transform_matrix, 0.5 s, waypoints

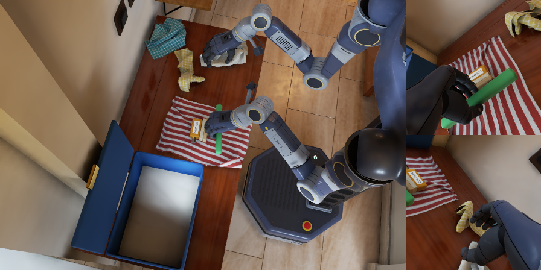R 491 -195 121, 8 4 -100, 90 42 9, 51, tips 15 14 124, 21 80 125, 4 80 125, -13 81 122, -28 83 109. L 437 34 63, 0 0 -100, -99 -11 0, 17, tips 16 -30 124, 21 -63 126, 4 -62 125, -12 -60 122, -28 -60 109. Base. Camera 402 538 1233, 7 -37 -93, -97 -23 2
right matrix: -0.420 0.904 0.080 0.491 0.907 0.418 0.039 -0.195 0.002 0.089 -0.996 0.121; gripper: 0.051; thumb: 0.015 0.014 0.124; index: 0.021 0.080 0.125; middle: 0.004 0.080 0.125; ring: -0.013 0.081 0.122; little: -0.028 0.083 0.109
left matrix: 0.108 -0.994 -0.003 0.437 -0.994 -0.108 0.002 0.034 -0.002 0.002 -1.000 0.063; gripper: 0.017; thumb: 0.016 -0.030 0.124; index: 0.021 -0.063 0.126; middle: 0.004 -0.062 0.125; ring: -0.012 -0.060 0.122; little: -0.028 -0.060 0.109
base: 0.000 0.000 0.000

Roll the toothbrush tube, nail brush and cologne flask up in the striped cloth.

right matrix: -0.420 0.904 0.080 0.491 0.907 0.418 0.039 -0.195 0.002 0.090 -0.996 0.121; gripper: 0.052; little: -0.027 0.083 0.109
left matrix: 0.055 -0.999 0.002 0.484 -0.999 -0.055 0.004 0.037 -0.004 -0.002 -1.000 0.068; gripper: 0.002; thumb: 0.015 -0.045 0.120; index: 0.020 -0.054 0.123; middle: 0.004 -0.059 0.124; ring: -0.013 -0.059 0.121
